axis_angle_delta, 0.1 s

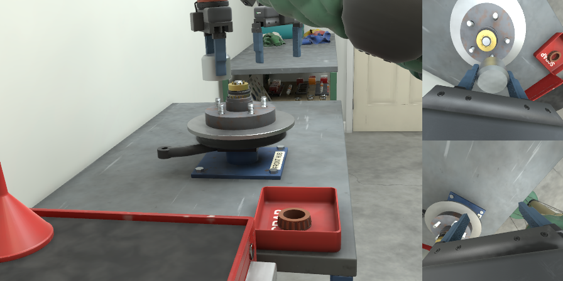R 526 -267 216, -1 0 -100, -90 -44 0, 110. L 707 -68 227, 1 0 -100, -13 99 0, 59. Camera 827 935 373, -9 -95 -29, -99 12 -7

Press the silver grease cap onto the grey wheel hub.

right position: 0.0 0.0 0.0; rotation: -0.95 -0.21 -0.24 0.1; gripper: 11.0
left position: -3.3 -2.4 0.9; rotation: -0.25 0.97 -0.07 0.3; gripper: 4.9
